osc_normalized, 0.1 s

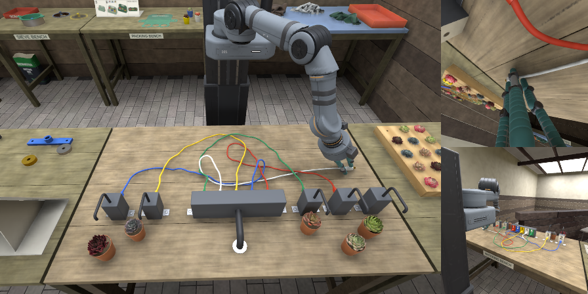R 537 443 22, -6 57 -82, 9 -82 -57, 28. Base. Camera 1082 -66 719, -69 2 -72, 3 100 0

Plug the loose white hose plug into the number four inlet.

[0.000, -0.001, -0.004, 0.000, 0.000, -0.006, 0.56, 0.000, 0.000, 0.000]
